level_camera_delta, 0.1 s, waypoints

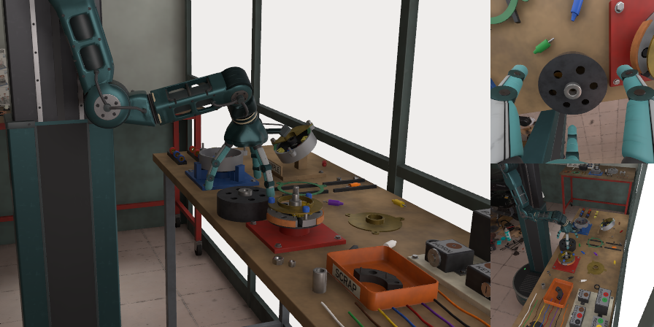R 7 407 1352, 0 100 0, -34 0 -94, 148, tips 0 -85 153, 73 42 153, -73 42 152. Base. Camera 480, 0 26 97, 100 -2 0

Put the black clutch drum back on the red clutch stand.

R500506500500501500500t500501500i499499500m500500500 B500500500
